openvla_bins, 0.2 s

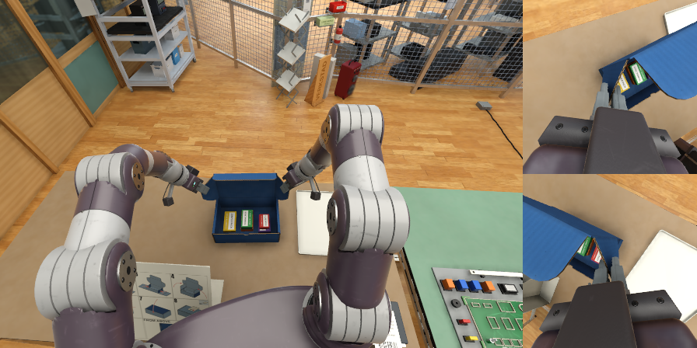R 90 50 888, -36 45 82, 79 -32 53, 10. L -211 55 886, 37 37 85, 80 34 -50, 10. Base. Camera 918, 0 -64 -77

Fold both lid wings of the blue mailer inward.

113 136 124 102 134 193 24 146 135 124 101 127 63 26 128 128 128
